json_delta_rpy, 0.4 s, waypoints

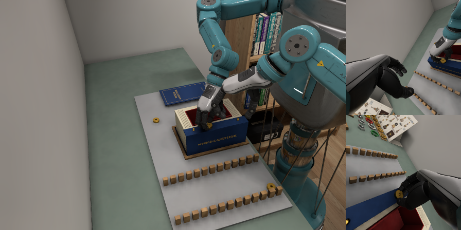R 480 50 128, -1 0 -100, 85 52 -1, 14, tips 12 32 123, 24 64 124, 6 59 125. L 482 229 312, 0 0 -100, -90 43 0, 46, tips 15 -16 124, 24 -77 125, 7 -77 125. Base. Camera 756 698 748, -18 -75 -64, -96 28 -5

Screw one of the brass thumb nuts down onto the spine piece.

{"right": {"position": {"x": -0.2, "y": 2.9, "z": 0.7}, "rotation": {"roll": 0.3, "pitch": -0.3, "yaw": -44.5}, "grip": 0.00, "thumb": {"thumb_x": 9.3, "thumb_y": 17.9, "thumb_z": -6.0}, "index": {"index_x": -1.7, "index_y": -8.1, "index_z": -2.1}, "middle": {"middle_x": -0.1, "middle_y": -5.8, "middle_z": -2.4}}, "left": {"position": {"x": -0.4, "y": 0.4, "z": -0.8}, "rotation": {"roll": 0.0, "pitch": 0.0, "yaw": -0.4}, "thumb": {"thumb_x": 0.0, "thumb_y": -0.3, "thumb_z": 0.0}, "index": {"index_x": 0.0, "index_y": -0.3, "index_z": 0.1}, "middle": {"middle_x": -0.1, "middle_y": -0.9, "middle_z": 0.2}}, "base": {"forward": -0.3, "left": 0.3, "turn_left": 0.0}}
